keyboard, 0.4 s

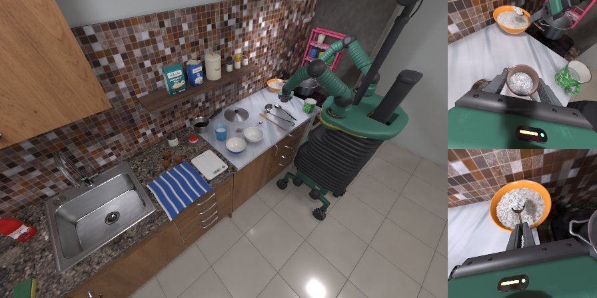R 611 903 1714, -48 73 49, 72 0 70, 7. L 499 861 1391, 23 70 67, 94 0 -33, 72. Base. Camera 1218, -1 73 68, 100 2 0

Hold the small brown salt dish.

R> d10 f1 w2 q1 x7 L> x10
